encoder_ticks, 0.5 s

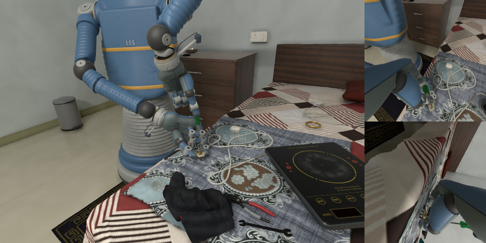R joints 53 -10 79 57 -68 -1 -133, 587 444 25, 73 56 -40, -64 76 -11, 21, tips 26 42 198, 28 105 200, 11 72 101, -19 69 90. L joints 117 33 32 96 123 71 67, 556 426 203, 18 42 -89, 88 32 34, 4, tips 26 -54 198, 29 -96 201, 11 -71 102, -19 -68 91. Torso joints 150. Camera 1341 551 518, -89 -20 -41, -19 98 -6
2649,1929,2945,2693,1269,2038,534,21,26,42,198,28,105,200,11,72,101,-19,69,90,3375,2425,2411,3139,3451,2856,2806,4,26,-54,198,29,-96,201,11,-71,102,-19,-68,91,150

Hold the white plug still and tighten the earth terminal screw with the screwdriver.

2649,1929,2944,2693,1269,2038,534,5,27,50,196,29,96,198,11,72,101,-19,69,90,3378,2426,2407,3154,3438,2839,2818,0,27,-65,195,31,-83,197,11,-71,102,-19,-68,91,150
